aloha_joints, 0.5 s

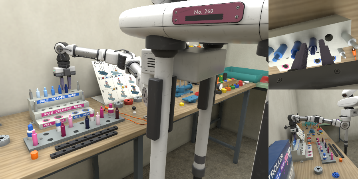R joints 30 103 -85 70 -79 99 -132, 849 67 988, -1 1 -100, -11 -99 0, 26. Torso joints 588. Base. Camera -190 576 1292, 67 -69 -28, -72 -69 0
[0.517, 1.791, -1.485, 1.214, -1.381, 1.730, -2.304, 0.24, 0.588, 0.000, 0.000, 0.000]

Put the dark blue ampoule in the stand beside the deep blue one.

[0.608, 1.867, -1.392, 1.420, -1.286, 1.787, -2.156, 0.31, 0.587, 0.000, 0.000, 0.000]
